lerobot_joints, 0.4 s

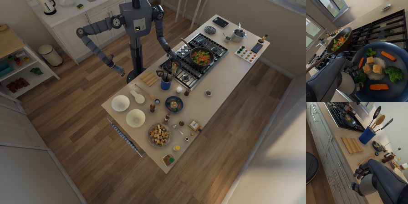R joints 32 89 -67 116 104 -28 -49, 371 -336 1030, 1 1 -100, 56 83 1, 16, tips 15 31 124, 21 62 125, 4 63 125, -13 63 122, -27 65 109. L joints -8 12 -8 124 -26 -104 70, 379 312 992, 0 0 -100, -37 -93 0, 24, tips 15 -25 125, 24 -64 126, 6 -64 126, -10 -41 60, -21 -40 55. Torso joints 905. Base. Camera 1322 -398 2210, -38 19 -91, 39 92 3
{"right_j1.pos": 31.9, "right_j2.pos": 88.8, "right_j3.pos": -67.2, "right_j4.pos": 115.7, "right_j5.pos": 104.2, "right_j6.pos": -27.8, "right_j7.pos": -48.9, "right_grip.pos": 17, "right_thumb_x.pos": 14.9, "right_thumb_y.pos": 31.3, "right_thumb_z.pos": 124.0, "right_index_x.pos": 21.1, "right_index_y.pos": 62.1, "right_index_z.pos": 125.2, "right_middle_x.pos": 4.4, "right_middle_y.pos": 62.6, "right_middle_z.pos": 125.4, "right_ring_x.pos": -12.9, "right_ring_y.pos": 63.1, "right_ring_z.pos": 121.9, "right_little_x.pos": -27.2, "right_little_y.pos": 65.3, "right_little_z.pos": 109.1, "left_j1.pos": -8.3, "left_j2.pos": 11.9, "left_j3.pos": -8.1, "left_j4.pos": 123.8, "left_j5.pos": -26.5, "left_j6.pos": -104.4, "left_j7.pos": 69.7, "left_grip.pos": 25, "left_thumb_x.pos": 14.7, "left_thumb_y.pos": -25.5, "left_thumb_z.pos": 124.6, "left_index_x.pos": 23.9, "left_index_y.pos": -63.6, "left_index_z.pos": 125.7, "left_middle_x.pos": 6.2, "left_middle_y.pos": -64.4, "left_middle_z.pos": 125.7, "left_ring_x.pos": -9.7, "left_ring_y.pos": -41.1, "left_ring_z.pos": 60.0, "left_little_x.pos": -21.3, "left_little_y.pos": -40.3, "left_little_z.pos": 54.5, "t1.pos": 905.3, "forward.pos": 0.0, "left.pos": 0.0, "turn_left.pos": 0.0}

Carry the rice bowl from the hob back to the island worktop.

{"right_j1.pos": 33.5, "right_j2.pos": 82.0, "right_j3.pos": -66.5, "right_j4.pos": 120.8, "right_j5.pos": 86.1, "right_j6.pos": -29.8, "right_j7.pos": -30.2, "right_grip.pos": 17, "right_thumb_x.pos": 14.9, "right_thumb_y.pos": 31.9, "right_thumb_z.pos": 124.0, "right_index_x.pos": 21.1, "right_index_y.pos": 62.0, "right_index_z.pos": 125.2, "right_middle_x.pos": 4.4, "right_middle_y.pos": 62.7, "right_middle_z.pos": 125.3, "right_ring_x.pos": -12.9, "right_ring_y.pos": 63.4, "right_ring_z.pos": 121.9, "right_little_x.pos": -27.1, "right_little_y.pos": 65.3, "right_little_z.pos": 109.1, "left_j1.pos": -4.7, "left_j2.pos": 12.9, "left_j3.pos": -7.8, "left_j4.pos": 129.1, "left_j5.pos": -25.9, "left_j6.pos": -111.9, "left_j7.pos": 65.6, "left_grip.pos": 39, "left_thumb_x.pos": 14.7, "left_thumb_y.pos": -19.9, "left_thumb_z.pos": 124.6, "left_index_x.pos": 23.9, "left_index_y.pos": -73.1, "left_index_z.pos": 125.5, "left_middle_x.pos": 6.3, "left_middle_y.pos": -73.1, "left_middle_z.pos": 125.7, "left_ring_x.pos": -9.7, "left_ring_y.pos": -39.5, "left_ring_z.pos": 63.2, "left_little_x.pos": -21.3, "left_little_y.pos": -39.3, "left_little_z.pos": 57.6, "t1.pos": 905.5, "forward.pos": 0.0, "left.pos": 0.0, "turn_left.pos": 0.0}
